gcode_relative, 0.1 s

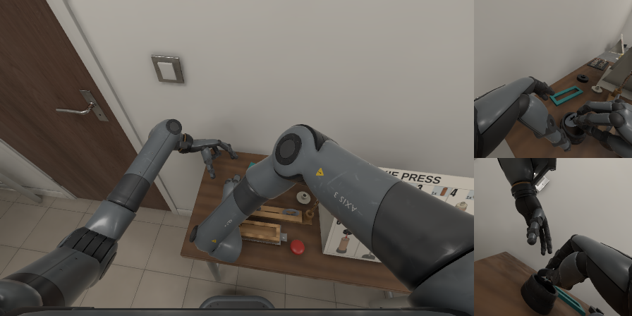R 499 11 64, 77 -12 -63, 62 -12 77, 0, tips 17 39 122, 24 51 125, 6 51 123, -13 42 57. L 557 49 93, -43 -51 -74, -76 65 -1, 92, tips 17 7 124, 29 -101 125, 6 -101 125, -13 -40 67. Base. Head 0 53. Camera 125 0 699, 61 0 -79, 0 -100 0

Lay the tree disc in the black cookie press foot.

T1 G91 G1 X0.0 Y0.0 Z-2.1
T2 G91 G1 X0.0 Y0.0 Z0.0 A0.0 B0.0 C0.0 S92.2
